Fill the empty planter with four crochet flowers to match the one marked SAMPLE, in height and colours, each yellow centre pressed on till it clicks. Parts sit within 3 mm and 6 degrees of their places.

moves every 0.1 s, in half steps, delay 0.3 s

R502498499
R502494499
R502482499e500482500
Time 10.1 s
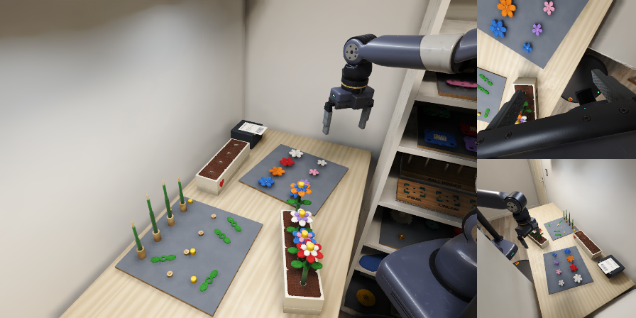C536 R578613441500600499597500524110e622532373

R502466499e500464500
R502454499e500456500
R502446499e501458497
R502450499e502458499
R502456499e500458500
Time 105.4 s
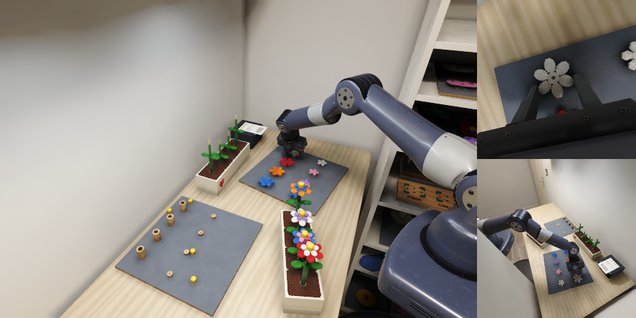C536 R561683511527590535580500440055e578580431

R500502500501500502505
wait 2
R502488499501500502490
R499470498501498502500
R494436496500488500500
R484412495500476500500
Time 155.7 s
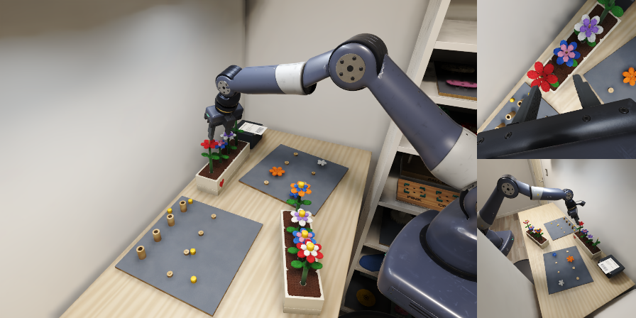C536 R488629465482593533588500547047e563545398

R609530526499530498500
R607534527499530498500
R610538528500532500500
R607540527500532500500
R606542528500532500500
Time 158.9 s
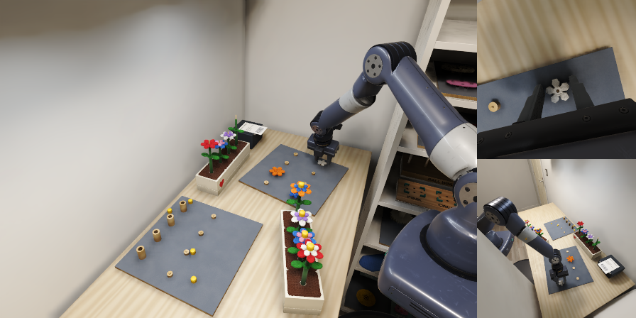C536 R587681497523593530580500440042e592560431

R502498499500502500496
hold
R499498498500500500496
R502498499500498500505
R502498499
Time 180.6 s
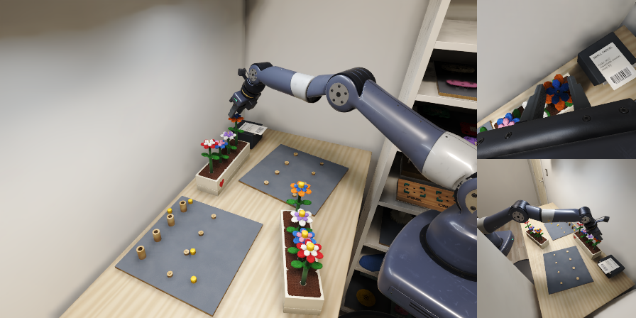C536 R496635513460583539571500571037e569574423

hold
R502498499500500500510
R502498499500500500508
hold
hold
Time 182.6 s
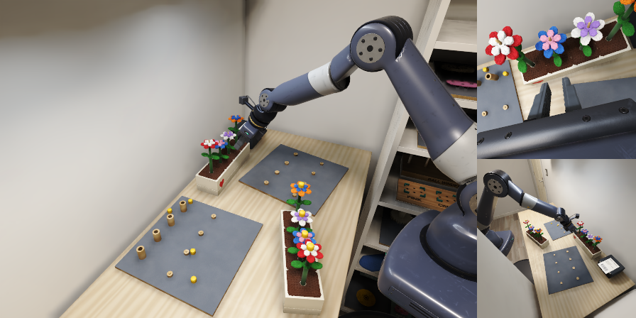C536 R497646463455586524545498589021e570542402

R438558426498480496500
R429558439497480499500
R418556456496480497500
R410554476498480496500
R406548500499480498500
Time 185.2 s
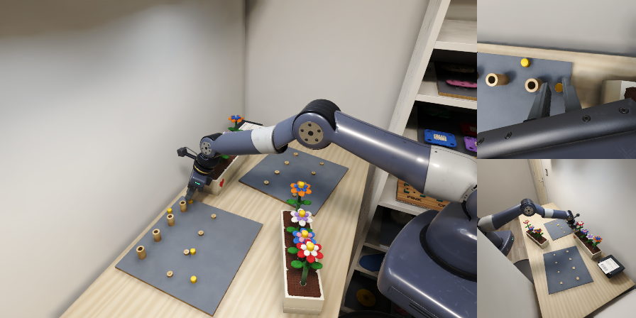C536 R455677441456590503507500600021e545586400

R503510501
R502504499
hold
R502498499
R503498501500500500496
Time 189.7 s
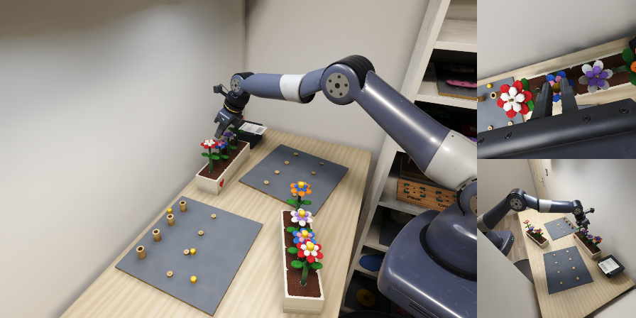C536 R481640481461590519544500590015e562563412

R504514498
R502514499
R502514499
R502506499
hold
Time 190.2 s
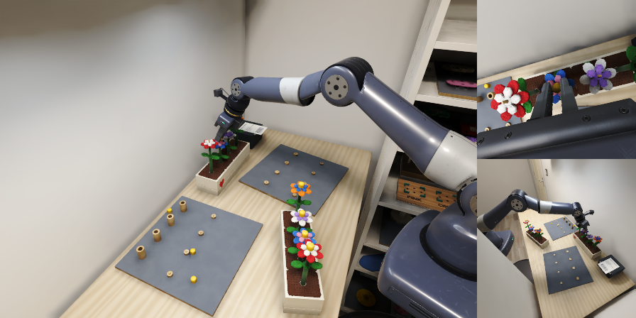C536 R481644481461590519544500590015e562565413

hold
R502506499
R502514499
R504518498
R504522498
R504522498
hold
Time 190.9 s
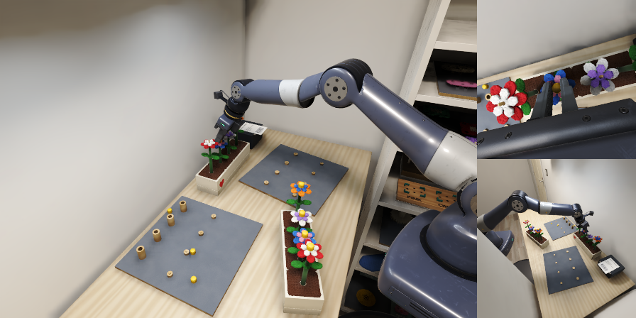C536 R481645481460590520544500590015e561566413

R504512496
R504502496
R504496498
R502490499
hold
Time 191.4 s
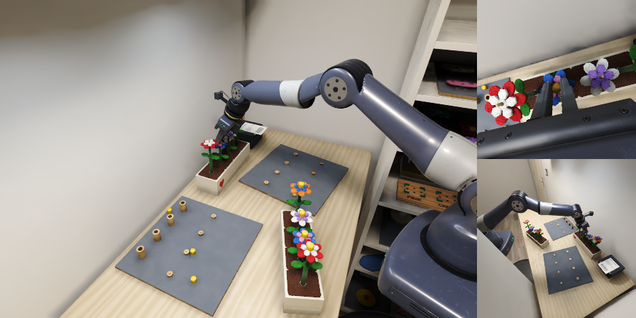C536 R481645481460590520544500590015e561566413

hold
R502496499
hold
hold
R504502498
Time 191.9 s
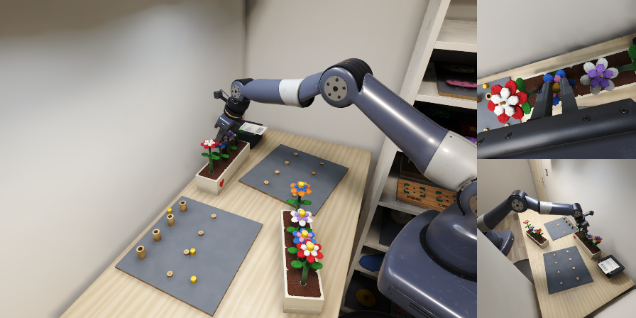C536 R481645481461590520544500590015e561565413

R504506498500502500510
R502504499500502500509
hold
hold
R502494499
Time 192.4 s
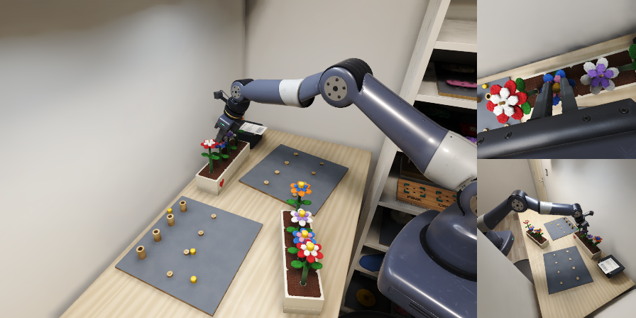C536 R481645481461590520545500589020e561566413

R502466499501498502500
R500434496
R494410483500496504500
R481406467500494504503
R463434445502494504500
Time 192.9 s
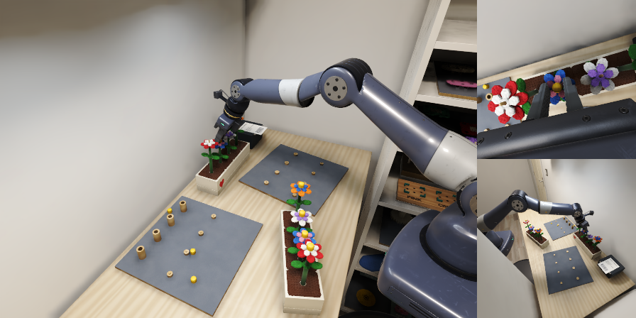C536 R481641481460590520544500590024e562562412

R448472423502494504500
R442514415502494504500
R444540419502494504500
R446562424500494504500
R448570428501494506500
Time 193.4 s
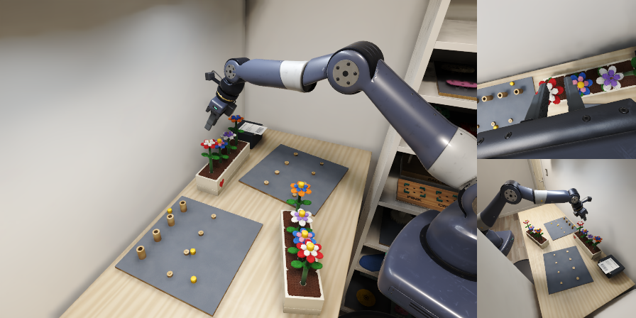C536 R471625467456588519540500592027e560553403

R450574431503494505500
R454576436503494505500
R454578440501494506500
R453582441501494506500
R452584444502494504500
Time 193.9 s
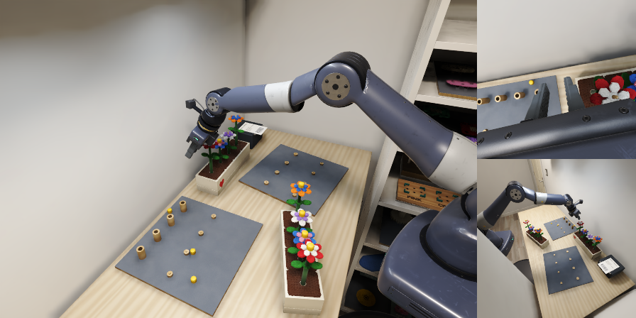C536 R457643447452586518535500594027e551561396

R453584447502494504500
R458574461503494505500
R465560471501494506500
R477536485
R488516495
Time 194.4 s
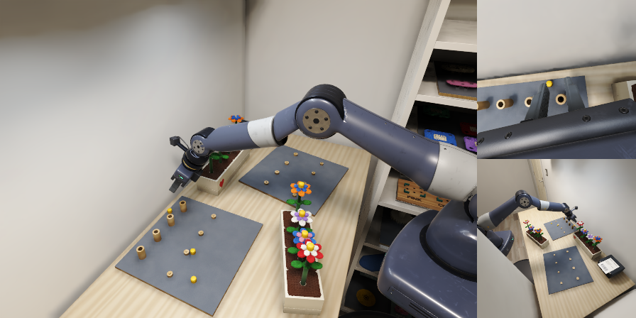C536 R443666433448584516529500596027e541579390

hold
R503500501
hold
hold
R503524501
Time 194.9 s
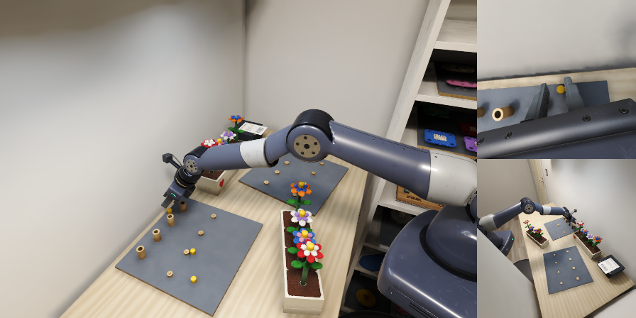C536 R439674430446583515528500596027e540587390

R505550502500500500496
R505548502
R503522501
R502506499500500500497
hold
R502500499
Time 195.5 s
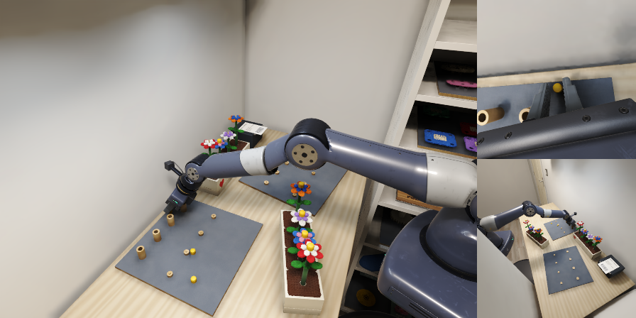C536 R439682430446583515528500596023e539594390

R502498499501500502496
hold
R503496501500500500496
R503498501
R503498501500500500496
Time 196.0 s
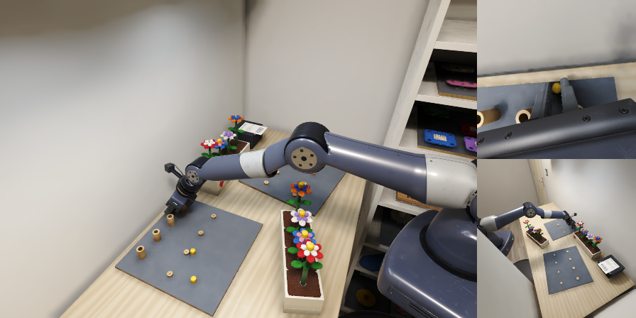C536 R439683430446583515528500596016e539594390

R502498499500500500505
hold
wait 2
R504476500500500500490
R505450502
R510420511500502500500
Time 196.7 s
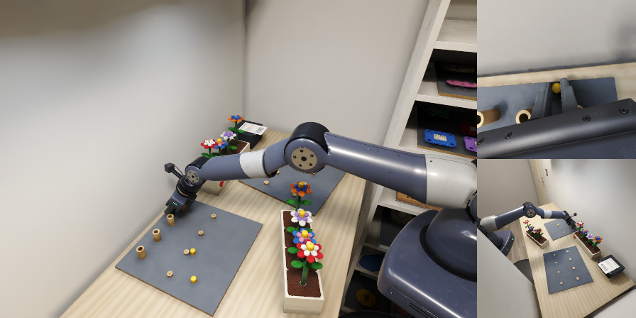C536 R439683430446583515528500596015e539595390

R520404521500504500500
R529394535500504500500
R536398545500504500500
R543410555500506500500
R547414559500506500500
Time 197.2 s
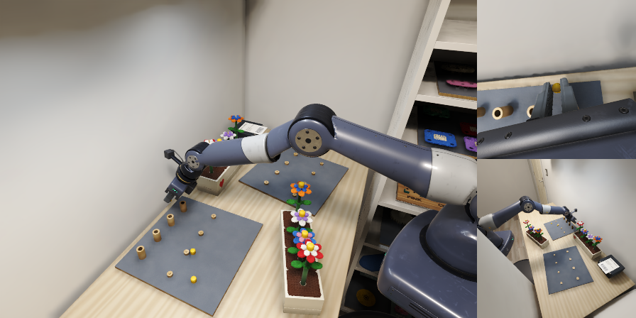C536 R441665433446583517529500596015e542576391

R553420565500506500500
R555426569499504498500
R557430574500506500500
R561436577500506500500
R564444578500506500500
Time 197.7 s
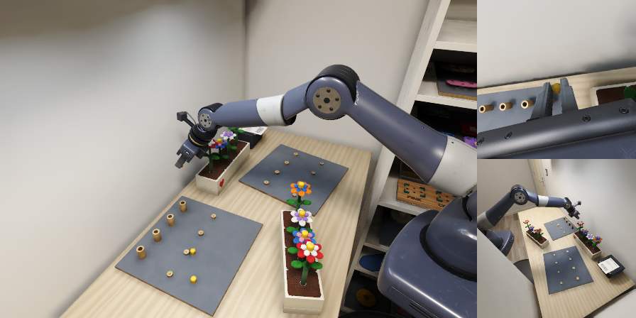C536 R453642449447583519534500594015e552560397

R564448582
R565458586500504500500
R569468588500506500500
R569486588500506500500
R568504587500506500500
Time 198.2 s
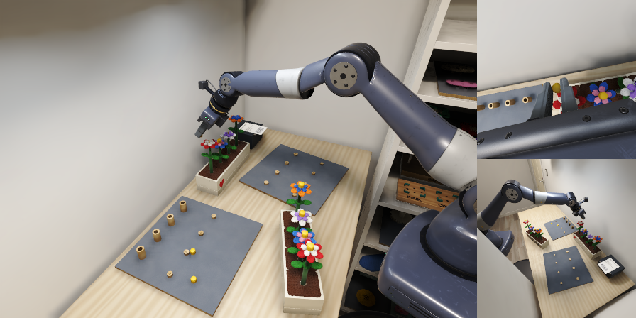C536 R469627470448583521538500593015e562554406

R561534577500506500500
R548560561502506499500
R530562538
R515552517500502500500
R506532504
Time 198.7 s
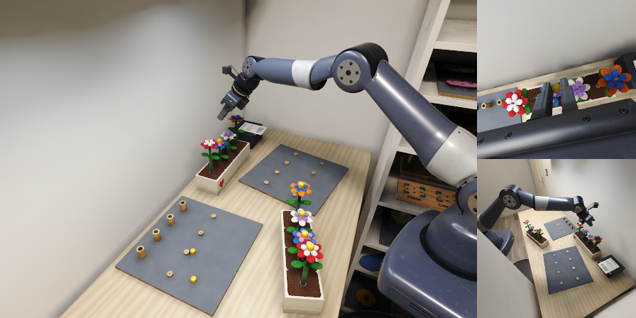C536 R486629493449583523543501590015e569560417

R502516499
R502504499
R502500499
hold
hold
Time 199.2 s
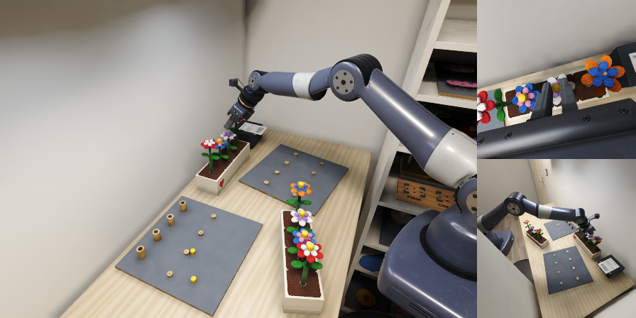C536 R489639497450583524544500590015e569565419

hold
hold
R501498497
hold
R501498497
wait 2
R502506499
R504514500
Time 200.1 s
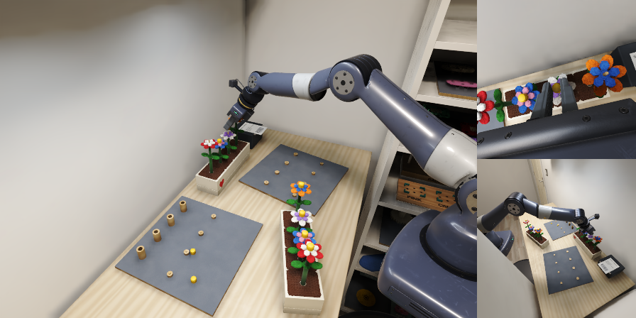C536 R489639496450583524544500590015e569565419

R504516500
R502514499
R501514497
R502514499
R502508499
hold
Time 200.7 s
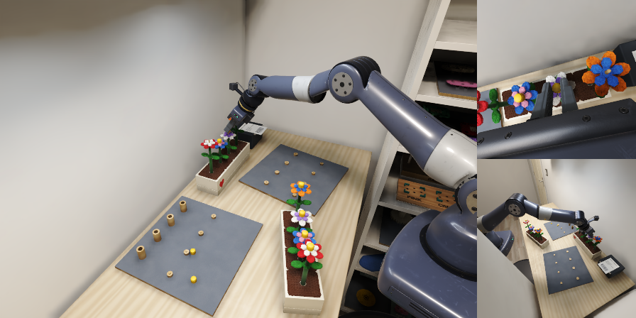C536 R489643496450583524544500590015e568567420

hold
R502508499
R504514498
R504518498
R503522496
hold
